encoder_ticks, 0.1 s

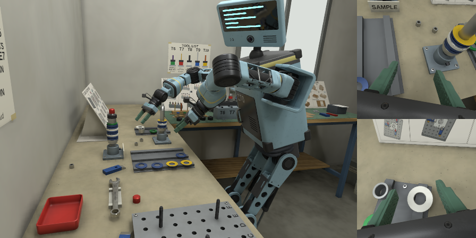R joints 107 42 -114 81 76 -22 -157, 673 -228 65, 62 35 -70, 49 -87 0, 67. L joints 123 25 -126 128 33 -66 -69, 473 74 110, 69 -17 -70, -23 -97 0, 64. Torso joints 472. Base. Camera 619 1209 463, -13 -96 -26, -99 12 4
3262,2521,752,2966,2910,1802,263,67,3449,2333,618,3500,2419,1295,1268,64,472,0,0,2048

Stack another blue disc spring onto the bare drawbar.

3264,2521,753,2967,2908,1801,265,67,3416,2442,599,3540,2349,1307,1224,64,472,0,0,2048
